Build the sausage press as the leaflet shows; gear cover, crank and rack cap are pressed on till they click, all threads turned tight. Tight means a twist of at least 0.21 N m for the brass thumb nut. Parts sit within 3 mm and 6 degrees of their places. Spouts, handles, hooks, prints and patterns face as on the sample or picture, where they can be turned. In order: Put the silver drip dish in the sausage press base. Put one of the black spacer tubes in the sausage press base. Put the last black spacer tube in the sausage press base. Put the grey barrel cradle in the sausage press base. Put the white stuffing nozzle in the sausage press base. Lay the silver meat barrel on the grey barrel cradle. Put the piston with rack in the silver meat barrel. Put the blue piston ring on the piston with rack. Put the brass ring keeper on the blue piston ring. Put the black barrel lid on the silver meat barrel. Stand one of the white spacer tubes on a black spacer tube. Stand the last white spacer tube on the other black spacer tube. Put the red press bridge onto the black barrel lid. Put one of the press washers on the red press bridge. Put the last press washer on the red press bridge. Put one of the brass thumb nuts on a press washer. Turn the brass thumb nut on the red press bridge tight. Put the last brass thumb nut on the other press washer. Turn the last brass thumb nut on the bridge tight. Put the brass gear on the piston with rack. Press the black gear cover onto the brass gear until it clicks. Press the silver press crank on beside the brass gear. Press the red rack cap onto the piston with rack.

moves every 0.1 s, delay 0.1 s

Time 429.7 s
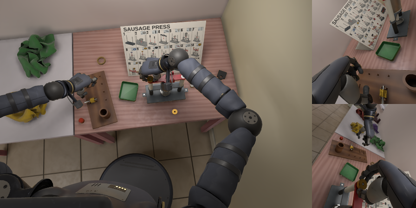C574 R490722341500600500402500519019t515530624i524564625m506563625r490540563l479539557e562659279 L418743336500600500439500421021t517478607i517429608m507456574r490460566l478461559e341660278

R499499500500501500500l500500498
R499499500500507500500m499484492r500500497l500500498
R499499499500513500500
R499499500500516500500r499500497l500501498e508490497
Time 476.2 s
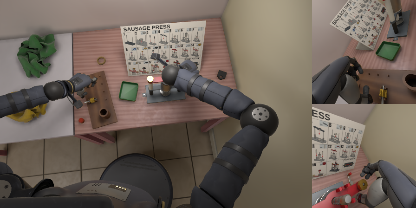C574 R526722345500600500572500570044t513517624i524576625m506578625r490541561l478540556e566645278 L418743336500600500439500421021t517478607i517429608m507456574r490460566l478461559e341661278

Rr500500502l500500502
Rm500499500r500500502
R500500500r500500502
Rl501500501
Rr500499501
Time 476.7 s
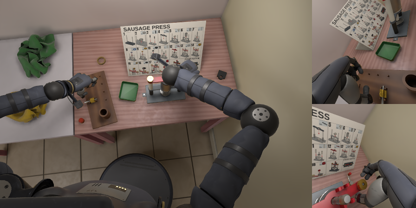C574 R527722345500600500572500570042t515519624i524575625m506575625r490541565l478539559e566645278 L418743336500600500439500421021t517478607i517429608m507456574r490460566l478461559e341661278

hold
Lt500500501i499499502
R499500500 L499500500t500505508i498492510
Lt502517516i498479516
Lt499528515i499473513
Lt500528508i500479506
Lt498517501i501487499
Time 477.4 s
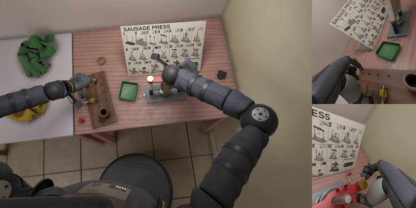C574 R526722345500600500572500570042t515518624i524575625m506575625r490540566l479540559e566645278 L418743336500600500439500421048t518494622i515407624m507456574r490460566l478461559e341661278

Lt498508499
Li500497499
hold
R503498497 L499502499500502500500t500494501i500505501
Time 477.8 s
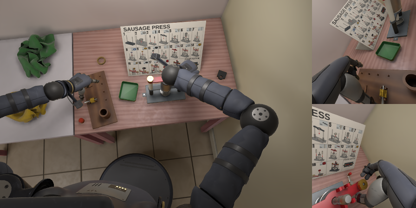C574 R526722345500600500572500570042t515518624i524575625m506575625r490540566l479540559e566645278 L418743336500600500439500421071t515512623i515395624m507456574r490460566l478461559e341661278

R507494493 L497506497500506500500i500505501
R511492486500496500500e516490488 L494512494500512500500t500492501i500505501
R514494477500489500500 L492519491500519500500i500503501
R514499473500485500500i499500500 L491521491500521499500t500492501i500508501m500500498r500500498l501500499
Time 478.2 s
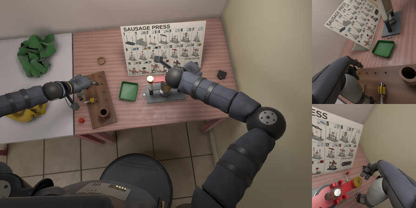C574 R530719339500600500567500575042t515518624i524575625m506575625r490540566l479540559e573642273 L415748334500600500426500432060t516504624i515401626m507456574r490460566l478461559e341659279

R511503474499483500500 L494519493500519499500t500498500i500503500m499500500r500499500l501500500
R507505476499483500500 L494517496501516500500t500495501i500505501m500500499r500500499l500500499
R505508475500482500500 L494517496501516500500t500502499i500497499m500500501r500500501l500500501
R502515469500478501500e522502471 L494517495500516500500e501508498
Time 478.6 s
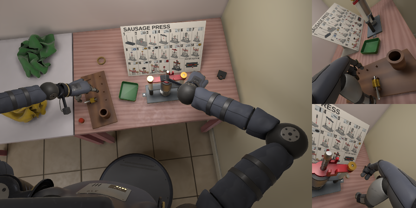C574 R534721329501600500546500589042t515518624i523575625m506575625r490540566l479540559e583642261 L412756332500600500412500453053t516499625i515407626m506456574r490460565l479461559e343658282

R500522462499474501500e522504468 L497516495500516499500e502522494
R499525458500472500500e521507465 L499512496500513499500
R499527456500472500500e519513463 L499508497500508500500
R498527456500472501500e518515460 L500502500501504500500
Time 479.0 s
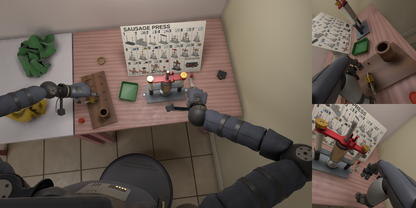C574 R533730314501600500512500599042t515518624i523575625m506575625r490540566l479540559e589644251 L411761330501600500405501469057t516502624i515404625m506456574r490460566l479461560e344665280

R498526459500473501500e514514463 L500500500
R499522465500477500500e510512469
R499517472500482500500e506507478
R499512481499487501500e504502486
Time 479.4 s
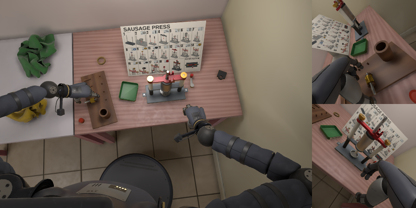C574 R533740297501600500476500597042t515518624i523575625m506575625r490540566l479540559e595650236 L411761330501600501404501471057t516502624i515404625m506456574r490460566l479461560e344665280

R499508489499492501500
R500504495
R500501498500499500500
hold
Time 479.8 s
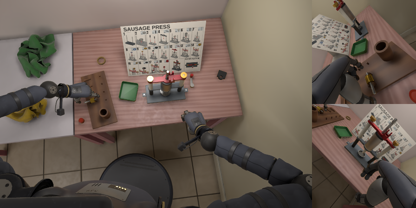C574 R532743293500600500466500594042t515518624i523575625m506575625r490540566l479540559e596650232 L411762330501600501404501471057t516502624i515404625m506456574r490460566l479461560e344665280

hold
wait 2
R501500501
L501500500
R500500501
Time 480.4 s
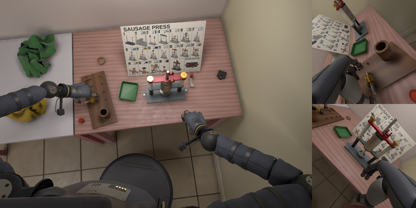C574 R533743293500600500466500594042t515518624i523575625m506575625r490540566l479540559e596650232 L411762330501600501404501471057t516502624i515404625m506456574r490460566l479461560e344665280

hold
hold
L500507499
L500514499500501500500
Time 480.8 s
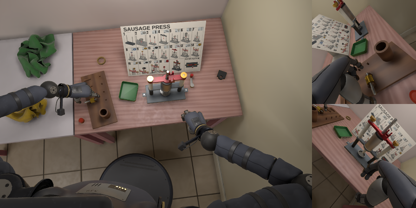C574 R532743293500600500466500594042t515518624i523575625m506575625r490540566l479540559e596650232 L411762330501600501404501471057t516502624i515404625m506456574r490460566l479461560e344665280

L500517499
L500514500
L500508500
L500502500500500500500
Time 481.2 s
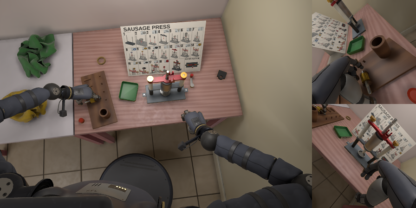C574 R532743294500600500466500594042t515518624i523575625m506575625r490540566l479540559e596650232 L411768330501600500404501471057t516502624i515404625m506456574r490460566l479461560e347670280

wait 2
Lt500493500i500505500
Lt500492500i500506500
Li500506500
Lt499493500i499506500
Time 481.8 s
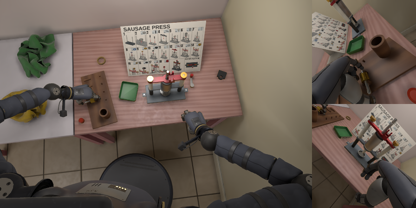C574 R532743293500600500466500594042t515518624i523575625m506575625r490540566l479540559e596650232 L411768330501600500404501472049t516496624i515409625m506456574r490460566l479461560e347670280

Lt499493500i499506500
Li500505500
hold
Lt501491500i501509500m500500498r500500498l500500498
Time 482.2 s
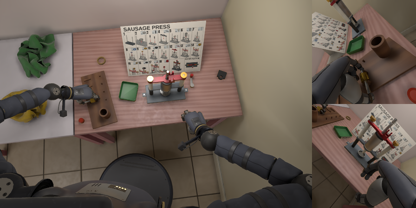C574 R532743293500600500466500594042t515518624i523575625m506575625r490540566l479540559e596650232 L411768330501600500404501472043t515492624i515412625m506456574r490460566l479461560e347670280

Lt501485500i501515500m500500497r500500497
Li501515500m500500497l501500497
Lt501484499i501516499m500500497r500500497
Li501516499m500500497r500500497l501499498
Lm500500497r500500497l500500498
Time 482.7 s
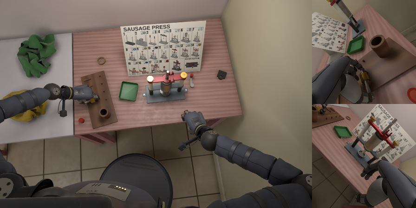C574 R532743293500600500466500594042t515518624i523575625m506575625r490540566l479540559e596650232 L411768330501600500404501472042t515491624i515414625m506456570r490460562l479460556e347670280

Lm500500497r500500497l500500498
hold
L500499500m500500497r500499497l500499498
L500493500
L499486501500499500500m500500497l500499498
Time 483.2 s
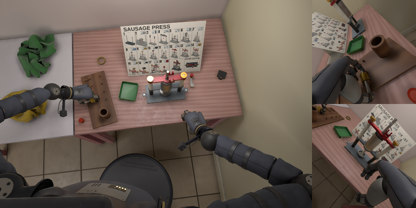C574 R532743293500600500466500594042t515518624i523575625m506575625r490540566l479540559e596650232 L411767330501600500404501472041t515491624i515414625m506456565r490459558l479459553e346670280

L493479503500494500500
L486475505500488500500m500499498r499499499l500499498
L479472509500482500500e485472493
L474470512499478500500
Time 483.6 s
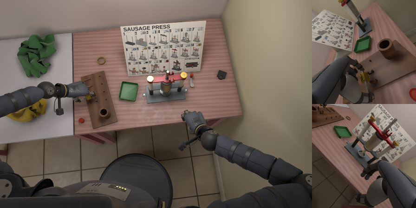C574 R532743293500600500466500594042t515518624i523575625m506575625r490540566l479540559e596650232 L406758332501600501410501457042t515491624i515414625m506455563r490458557l478458551e341661278

L470471514499477500500r500499499
L469474513499477500500
L472479512499479501500
L476483511500482501500
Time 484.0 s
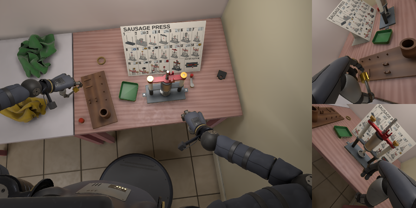C574 R532743293500600500466500594042t515518624i523575625m506575625r490540566l479540559e596650232 L394747338500600500429500430042t515491624i515414625m506455563r490458556l478458551e335651273

L482488508500487500500
L488492505500491500500
hold
hold
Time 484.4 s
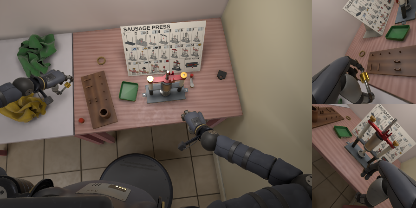C574 R532743293500600500466500594042t515518624i523575625m506575625r490540566l479540559e596650232 L388743340500600500439500421042t515491624i515414625m506455563r490458556l478458551e334649270

L500499500
hold
hold
B500500499
B500500492
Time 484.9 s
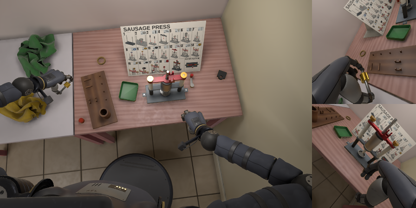C574 R532743293500600500466500594042t515518624i523575625m506575625r490540566l479540559e596650232 L388743340500600500439500421042t515491624i515414625m506455563r490458556l478458551e334649270

B500500479
R501500499 L502500500 B500500463
R502500499 B500500450
B500500439
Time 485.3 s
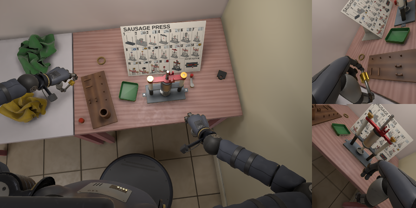C574 R539743288500600500473500596042t515518624i523575625m506575625r490540566l479540559e598650218 L398743345500600500433500425042t515491624i515414625m506455563r490458556l478458551e341649281

R501500499 L501499500 B500500432
R501500499500501500500 L501499500 B500500427
B500500426
B500500428
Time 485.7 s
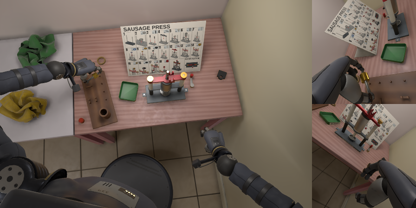C574 R555743269500600500494500600042t515518624i523575625m506575625r490540566l479540559e598650188 L429743355500600500420500441042t515491624i515414625m506455563r490458556l478458551e360649305

B500500433
B500500441
B500500451
B500500465
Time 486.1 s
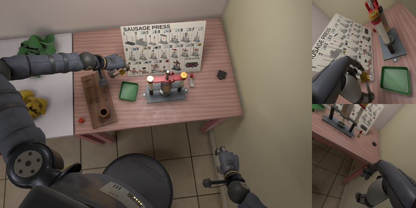C574 R565743251500600500511500599042t515518624i523575625m506575625r490540566l479540559e595650168 L456743357500600500411500455042t515491624i515414625m506455563r490458556l478458551e376649318

R499500501 L498500500 B500500479
hold
R499499501500499500500 L497500500
R499499501
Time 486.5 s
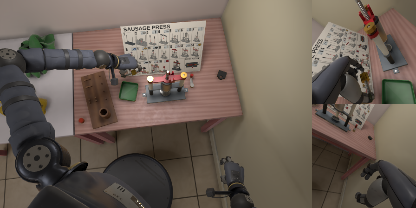C574 R568743244500600500518500598042t515518624i523575625m506575625r490540566l479540559e592650158 L467743357500600500408500462042t515491624i515414625m506455563r490458556l478458551e384649323

L500499500
L501499500
hold
hold
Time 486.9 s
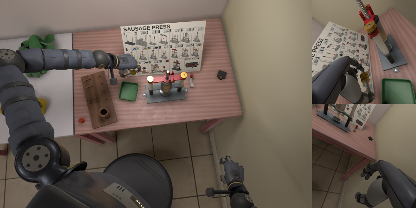C574 R568743244500600500517500598042t515518624i523575625m506575625r490540566l479540559e592650159 L466743357500600500408500462042t515491624i515414625m506455563r490458556l478458551e383649323

hold
L507495502501497502500
L516490504502493504500
L528482508504488508500
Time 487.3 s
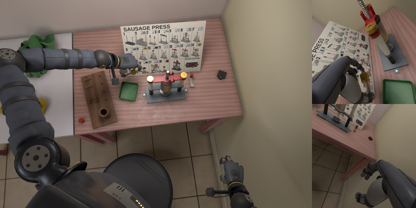C574 R567743244500600500517500598042t515518624i523575625m506575625r490540566l479540559e592650159 L469741358497600501410498457042t515491624i515414625m506455563r490458556l478458551e385649324

L538477511506483511500
L545472514508479512500
L548470516508478513500
L548470516508478513500e571494519
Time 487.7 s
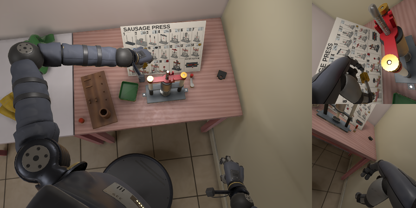C574 R568743244500600500517500598042t515518624i523575625m506575625r490540566l479540559e592650159 L486730364479598508426489434042t515491624i515414625m506455563r490458556l478458551e404650332

L548470515508478514500e576491513
L547471514508478514500e580490506
L545472512507479513500e581492498
L541475506507481512500e573493490
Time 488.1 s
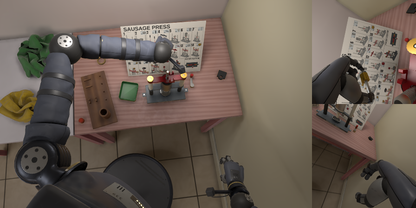C574 R568743244500600500517500598042t515518624i523575625m506575625r490540566l479540559e592651158 L505718370458591508453486413042t515491624i515414625m506455563r490458556l478458551e436647334

L537478498507483511500
L529486483506483510500
L520491470506483510500
L509497460506482511500
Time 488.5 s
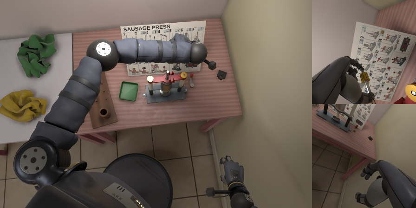C574 R568743244500600500517500598042t515518624i523575625m506575625r490540566l479540559e592650159 L517711363444583503479490403042t515491624i515414625m506455563r490458556l478458551e461646326

L499503455506482512500
L494506458506483511500
L494506464505486509500e522507486
L496504474503489507500e517504488
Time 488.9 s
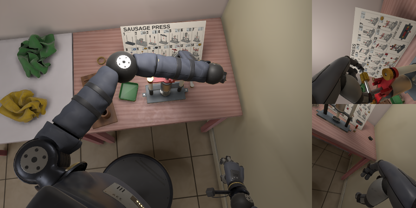C574 R568743244500600500517500598042t515518624i523575625m506575625r490540566l479540559e592650159 L516712347433574496502497400042t515491624i515414625m506455563r490458556l478458551e470650321

L497502483502493505500e511502492
L498501492e507499496
Le503498499
hold
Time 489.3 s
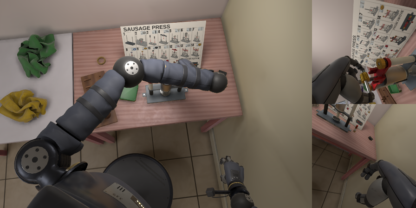C574 R568743244500600500517500598042t515518624i523575625m506575625r490540566l479540559e592650159 L514713341430571492511500401042t515491624i515414625m506455563r490458556l478458551e476650317

hold
hold
hold
hold
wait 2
